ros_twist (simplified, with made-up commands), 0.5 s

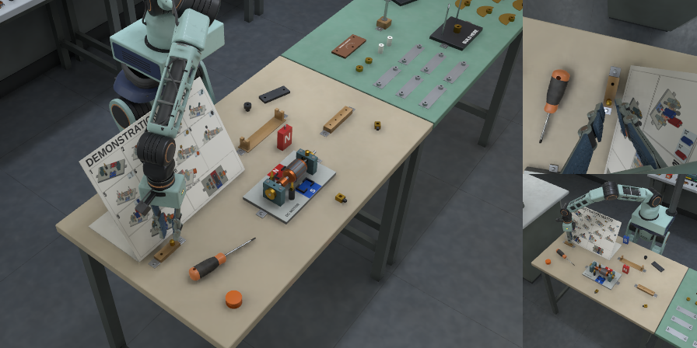R 426 -441 65, 0 1 -100, -89 -45 0, 24. Base. Camera 1245 -1118 1301, -44 56 -71, 79 62 0

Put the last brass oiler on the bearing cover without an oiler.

twist: {linear: {x: 0.005, y: 0.004, z: -0.041}, angular: {x: 0.00, y: 0.00, z: 0.00}}
gripper: {position: 0.024}
cmd_vel: {linear: {x: 0.000, y: 0.000}, angular: {z: 0.000}}
